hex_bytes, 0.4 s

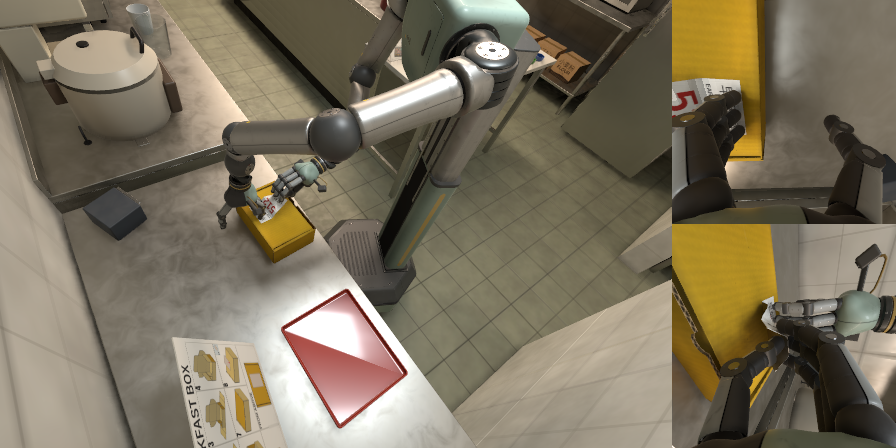R -60 852 698, -74 34 -58, -27 -94 -20, 0, tips 0 -8 145, 23 1 145, 0 8 147, -23 1 145. L -171 880 613, -7 100 -5, -79 -9 -61, 98, tips 0 58 145, 23 -55 146, 0 -58 146, -23 -56 146. Base. Camera 1780, 12 81 57, 99 -15 0

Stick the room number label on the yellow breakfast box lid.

800800800800800800D7D80074D7F28008A480D8008737F88008A580D800800800800800800369800800800800800800800813802800800800800800800
